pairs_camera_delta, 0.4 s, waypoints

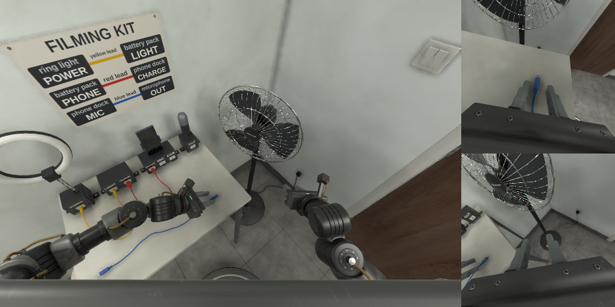R 218 124 663, -10 -19 98, 99 8 12, 34. L -86 178 752, 62 3 79, 59 64 -49, 34. Base. Head 0 52. Camera 740, 0 -61 -79

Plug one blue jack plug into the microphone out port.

R: position x=+0 y=+0 z=+0 | L: position x=+15 y=+4 z=+23 rotation rx=+0.1 ry=+0.1 rz=+0.1 | base forward=+0 left=+0 turn_left=+0.0
